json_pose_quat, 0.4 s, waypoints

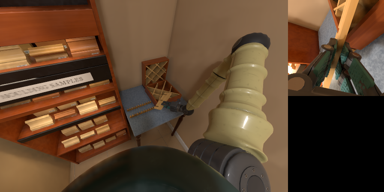R 573 -456 961, 83 35 -43, -34 -29 -89, 10. Base. Head -25 46. Camera 123 -35 1689, 63 -29 -72, -42 -91 0
{"arm": {"position": [0.573, -0.456, 0.961], "rotation": [0.423, -0.735, 0.417, -0.326], "gripper": 0.010}, "base": [0.000, 0.000, 0.000], "head": [-0.431, 0.810]}

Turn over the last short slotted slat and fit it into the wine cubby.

{"arm": {"position": [0.589, -0.486, 0.978], "rotation": [0.346, -0.871, 0.250, -0.245], "gripper": 0.000}}
